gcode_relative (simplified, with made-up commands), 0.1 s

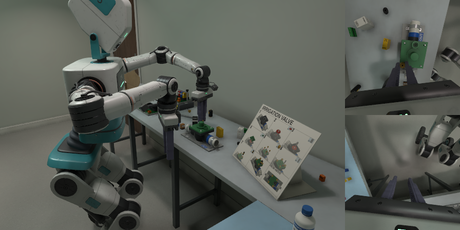R 345 -311 147, 0 0 -100, -17 99 0, 39. L 540 113 101, 1 0 -100, -72 -70 -1, 19. Base. Camera 324 -1125 616, 4 93 -36, 100 -5 -2

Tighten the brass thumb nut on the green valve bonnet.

T2 G91 G1 X0.0 Y0.0 Z0.0 A0.1 B0.0 C-10.8 S10.4
